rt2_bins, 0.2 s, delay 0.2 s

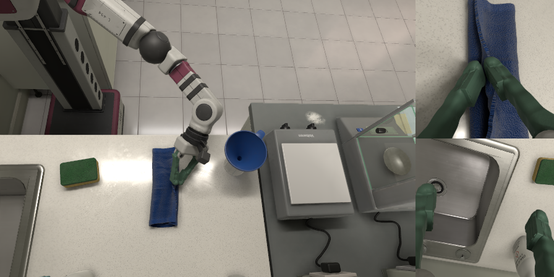R 525 52 255, 0 0 -100, 0 100 0, 100. L 531 509 42, 70 -36 -61, 10 -80 59, 2. Camera 717 487 796, -38 14 -92, 5 99 13

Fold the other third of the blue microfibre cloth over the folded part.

0 128 128 128 128 128 128 0 128 128 128 128 128 128 210
